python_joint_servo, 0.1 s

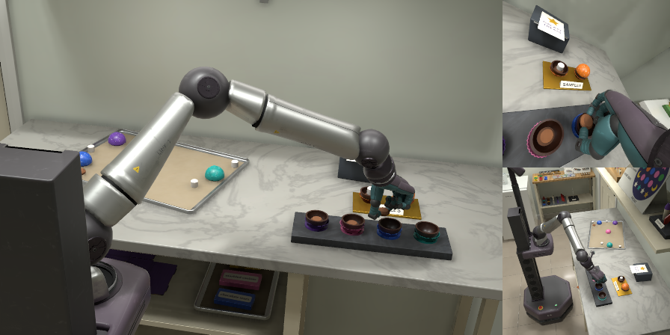R joints 40 53 -41 66 65 47 -57, 435 -566 63, -1 0 -100, 77 -63 -1, 14, tips 18 26 107, 17 66 108, 6 44 68, -10 41 61, -21 40 55. Torso joints 615. Base. Camera -783 -416 763, 89 12 -45, 15 -99 4
arm.servo_j([0.696, 0.923, -0.716, 1.160, 1.137, 0.815, -0.992])
arm.gripper.move(0.014)
arm.move_thumb(0.018, 0.026, 0.107)
arm.move_index(0.017, 0.066, 0.108)
arm.move_middle(0.006, 0.044, 0.068)
arm.move_ring(-0.010, 0.041, 0.061)
arm.move_little(-0.021, 0.040, 0.055)
torso.move(0.615)
base.move(0.000, 0.000, 0.000)

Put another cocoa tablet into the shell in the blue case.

arm.servo_j([0.746, 0.977, -0.703, 1.098, 1.161, 0.820, -1.000])
arm.gripper.move(0.012)
arm.move_thumb(0.018, 0.027, 0.106)
arm.move_index(0.017, 0.064, 0.107)
arm.move_middle(0.006, 0.044, 0.069)
arm.move_little(-0.021, 0.040, 0.056)
